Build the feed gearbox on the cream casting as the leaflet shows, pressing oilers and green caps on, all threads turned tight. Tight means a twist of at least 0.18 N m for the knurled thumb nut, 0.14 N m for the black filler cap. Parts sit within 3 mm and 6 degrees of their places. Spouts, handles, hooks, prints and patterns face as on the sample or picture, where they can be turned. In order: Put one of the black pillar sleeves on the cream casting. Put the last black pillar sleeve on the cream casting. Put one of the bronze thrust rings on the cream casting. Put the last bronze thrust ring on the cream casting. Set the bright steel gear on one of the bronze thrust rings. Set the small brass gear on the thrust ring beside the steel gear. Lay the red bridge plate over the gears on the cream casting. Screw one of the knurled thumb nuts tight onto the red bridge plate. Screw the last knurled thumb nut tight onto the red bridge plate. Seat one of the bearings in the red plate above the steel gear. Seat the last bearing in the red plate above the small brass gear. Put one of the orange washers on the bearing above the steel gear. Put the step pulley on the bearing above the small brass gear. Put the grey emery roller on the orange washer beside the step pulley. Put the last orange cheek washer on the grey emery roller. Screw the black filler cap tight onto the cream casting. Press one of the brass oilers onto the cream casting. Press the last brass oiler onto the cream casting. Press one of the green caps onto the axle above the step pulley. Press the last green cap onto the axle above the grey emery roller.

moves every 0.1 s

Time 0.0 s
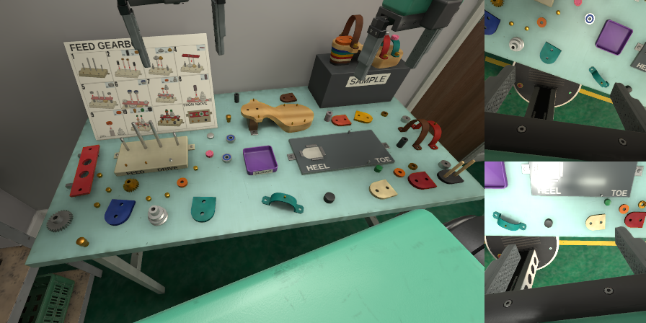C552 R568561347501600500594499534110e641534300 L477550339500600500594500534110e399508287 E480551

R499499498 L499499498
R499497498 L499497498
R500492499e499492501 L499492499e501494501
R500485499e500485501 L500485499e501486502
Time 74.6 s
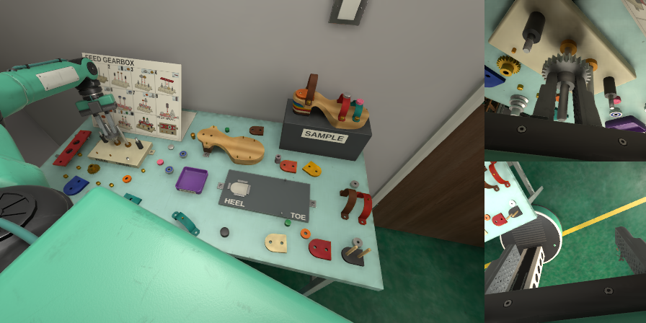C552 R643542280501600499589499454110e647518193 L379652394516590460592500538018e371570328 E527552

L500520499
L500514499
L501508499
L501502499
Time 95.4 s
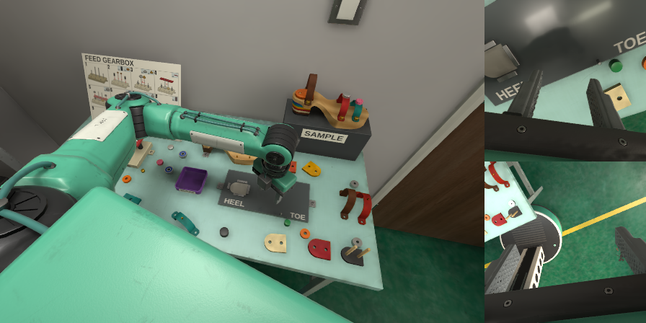C552 R642542280501600499589499454110e646518193 L520649329500600500567500426052e433596355 E527552

L547501477500490499500
L547501477500490499500
L547500477500491500500
L547500477500491500500
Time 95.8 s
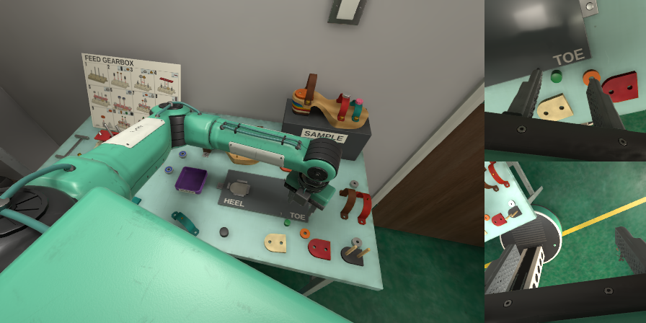C552 R642543280501600499589499454110e646518193 L541650320500600500577500436052e457602352 E527552

L547501477500490499500e551505487
L546501477500490499500
L546501477500491499500
L547502477500491499500
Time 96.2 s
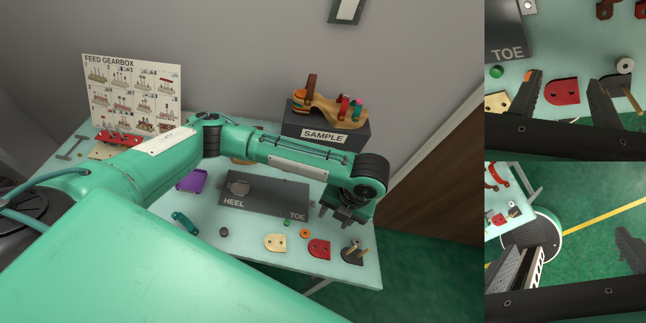C552 R642543280501600499589499454110e646518193 L564651308500600500586500450052e479605345 E527552

L545504478500491499500
L540507480500491499500
L529511486500494499500e528502482
L514515493501497499500
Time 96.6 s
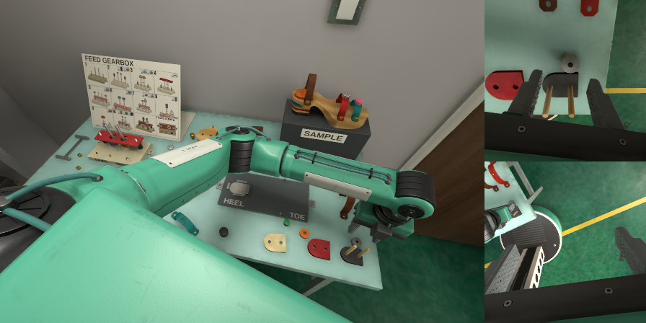C552 R642543280501600499589499454110e645518193 L581654300500600500592500461052e495606336 E527552

L503513499
hold
hold
hold
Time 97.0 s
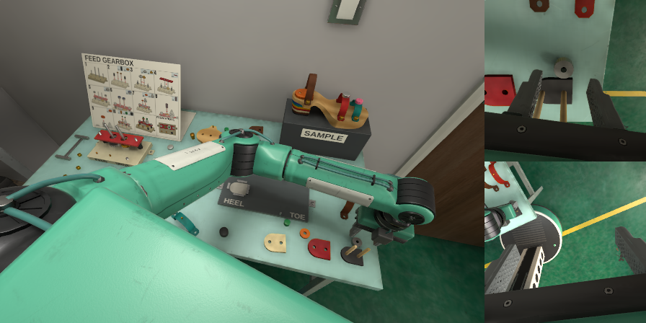C552 R642542280501600499589499454110e646518193 L583657300500600500592500461052e496607335 E527552

hold
hold
L498500500
L497500500
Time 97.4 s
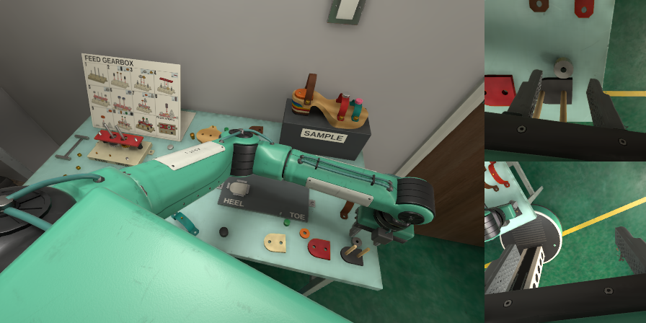C552 R642542280501600499589499454110e646518193 L582658300500600500592500461052e496607335 E527552

L496500500
hold
hold
hold
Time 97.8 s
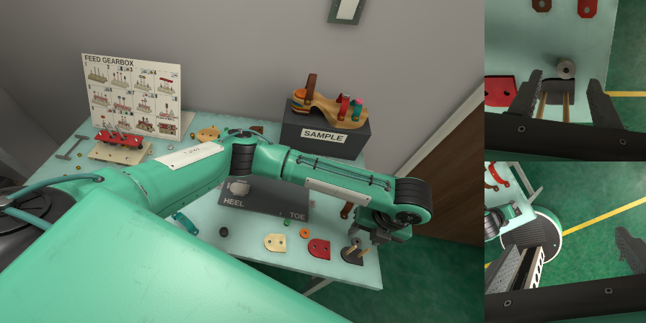C552 R642542280501600499589499454110e646518193 L582658300500600500592500461052e495607335 E527552

L499506499500500500485
L499514500
L499518500
L499517500
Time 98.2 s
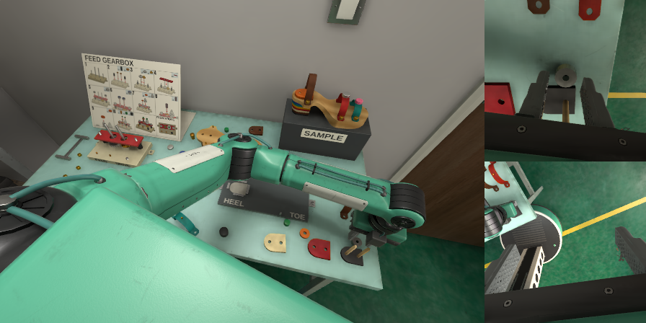C552 R642542280501600499589499454110e646518193 L582664300500600500592500461037e495610334 E527552

L499515499
L499513499
L499507500
hold
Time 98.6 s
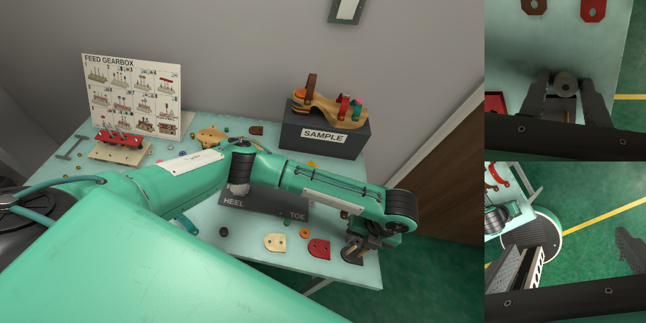C552 R642542280501600499589499454110e646518193 L582669300500600500592500461037e494612332 E527552

hold
L499499499500500500463
hold
hold
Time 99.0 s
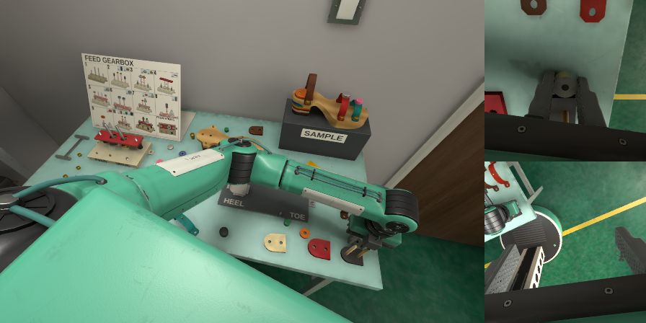C552 R642542280501600499589499454110e646518193 L582669300500600500592500461025e494612332 E527552

hold
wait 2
L493486503
L486474506500501500500e491489514
L472473513500503500500e478488521
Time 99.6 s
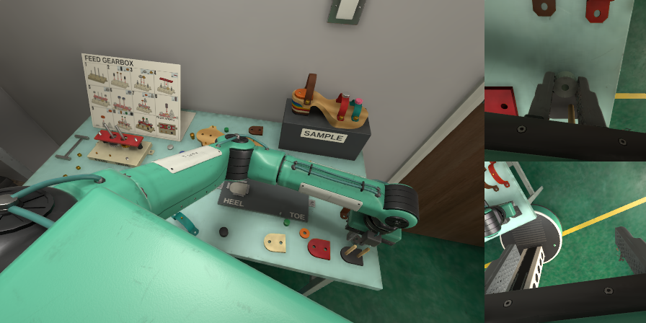C552 R642543280501600499589499454110e645518193 L580665301500600500592500461025e492610335 E527552

L459480519500503500500e465492524
L452485523499503500500e456494525
L450490524499504500500
L450493523500504501500
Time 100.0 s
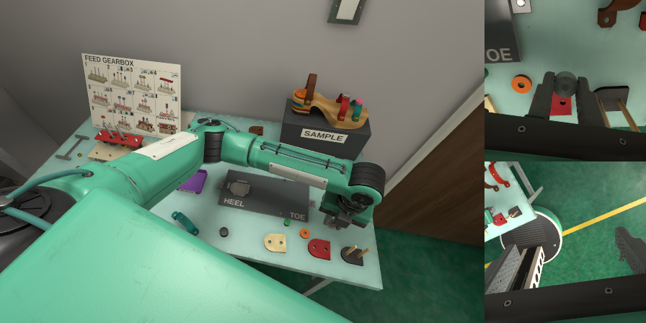C552 R642543280501600499589499454110e646518193 L561657311501600500590499456025e474607346 E527552

L450494523500504501500
L451494523500504501500
L450494524500504500500e448489512
L450494524500504500500e447486510
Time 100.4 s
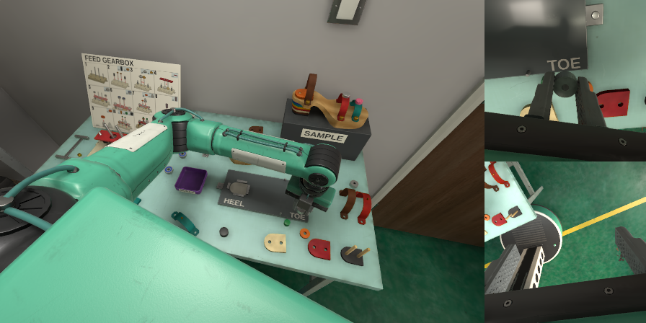C552 R642543280501600499589499454110e646518193 L540655321501600500587500451025e451604352 E527552

L449494524500504500500
L450494523500504501500
L451494523500504501500
L451494523500504500500
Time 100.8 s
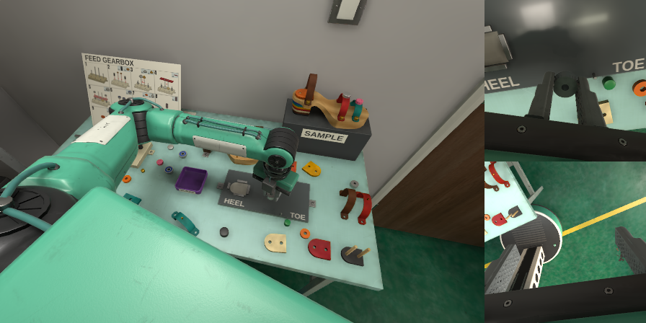C552 R642542280501600499589499454110e646518193 L521653330500600500584500446025e428598353 E527552

L451494524500504500500
L450494524500504500500e448479490
L450494523500504500500e449477487
L450494523500504501500
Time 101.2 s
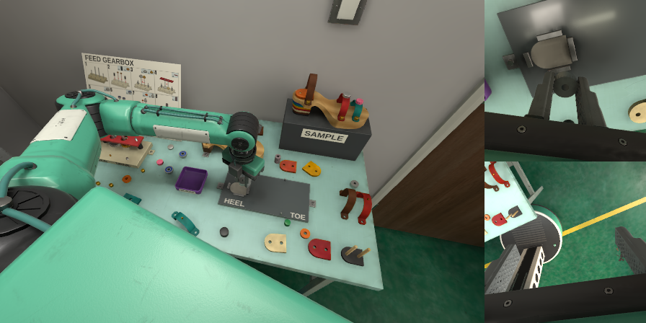C552 R642542280501600499589499454110e646518193 L498650342501600500580499440025e404590348 E527552

L450494523500504501500
L451495524500504500500
L451494524500504500500
L451494524501504500500
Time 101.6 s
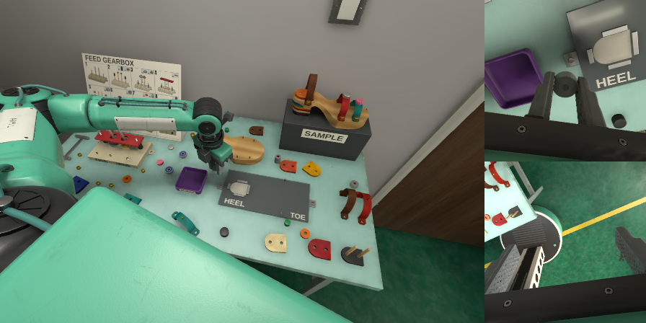C552 R642543280501600499589499454110e646518193 L476648353500600500576500435025e384581338 E527552

L451494522501504500500
L451494523500504501500
L451494523500504501500
L451494523500504500500
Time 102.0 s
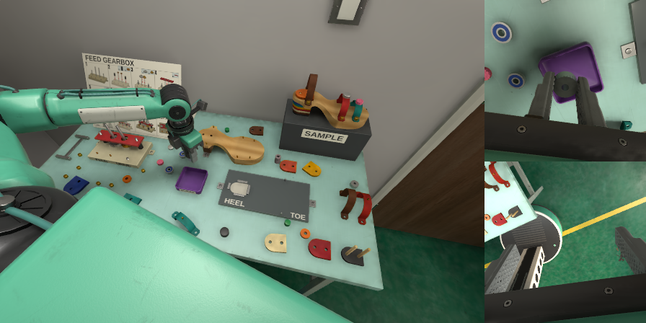C552 R643542280501600499589499454110e647518193 L458646362500600500572500431025e371573327 E527552

L451494523500504500500
L452493523500504500500
L452493523501504501500
L451494523501504501500
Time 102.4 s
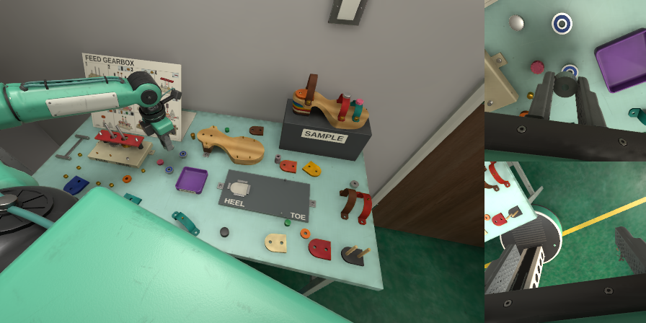C552 R643543280501600499589499454110e647518193 L434643374500600500567500426025e363566317 E527552

L451494523500504500500
L451495523500504500500
L452496523501504500500
L456499521501503501500
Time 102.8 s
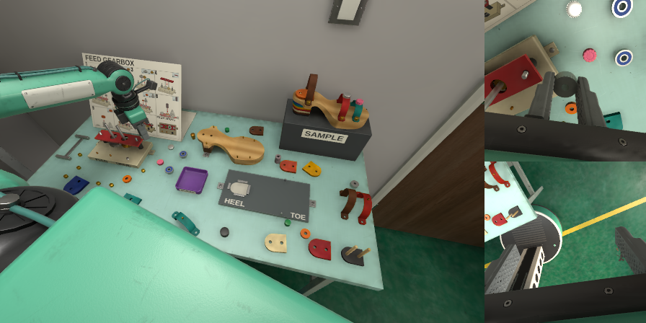C552 R643542280501600499589499454110e647518193 L413642384500600500563500422025e359562312 E527552

L462503518500503501500
L475510511
L490514504
L498510500
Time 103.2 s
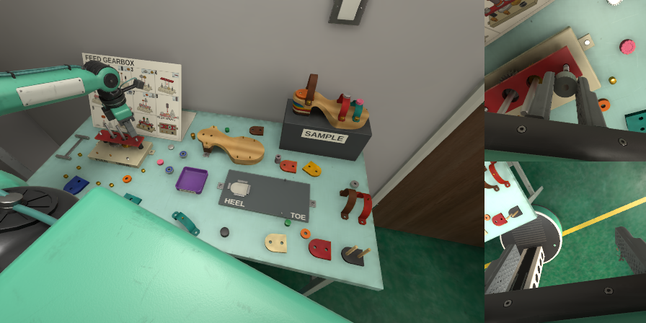C552 R643542280501600499589499454110e647518193 L402646390500600500561500421025e359562311 E527552

hold
hold
hold
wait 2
L502498498
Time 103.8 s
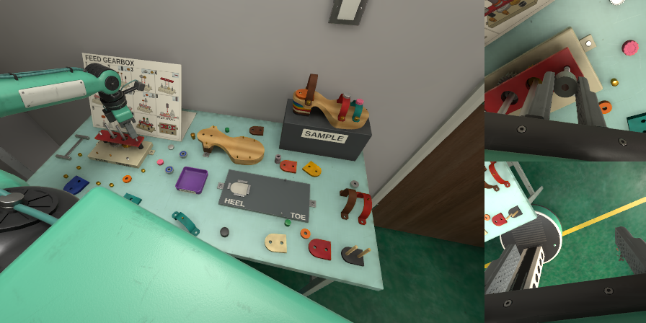C552 R643542280501600499589499454110e647518193 L402647390500600500561500421025e359562312 E527552

hold
hold
hold
L500505499
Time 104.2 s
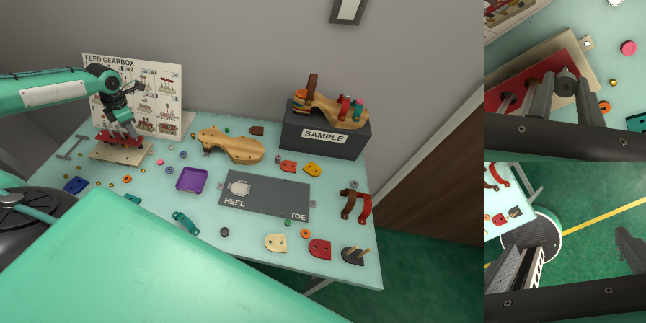C552 R643542280501600499589499454110e647518193 L402647389500600500561500421025e359562312 E527552

L500510499
L501510499
L500506499
L500505499
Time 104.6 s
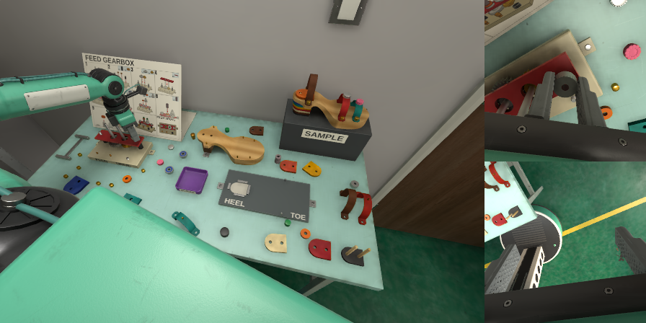C552 R643542280501600499589499454110e647518193 L402651389500600500561500421025e360563313 E527552

L500505499
L500506499
L500506499
hold
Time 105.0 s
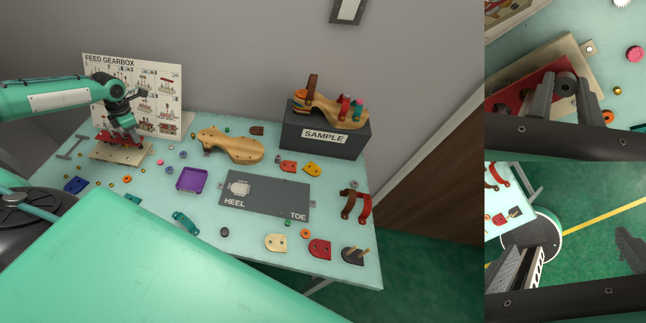C552 R643542280501600499589499454110e647518193 L402653390500600500561500421025e360564313 E527552

L500503499500501500500
hold
L500503499500500500500
L500503499500503500500
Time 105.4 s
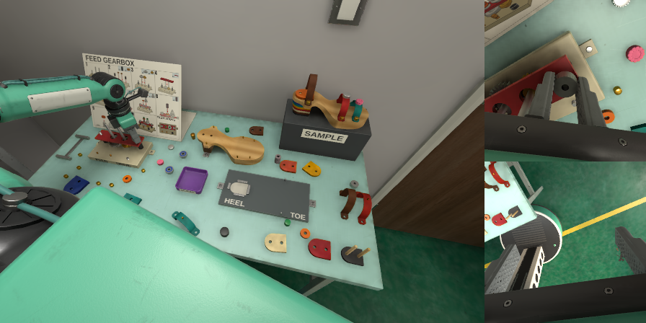C552 R643543280501600499589499454110e647518193 L402653390500600500560500420025e360564314 E527552

L500503499500520500500
L500503499500539500500
L500503499500548500500
L500503499500549500500
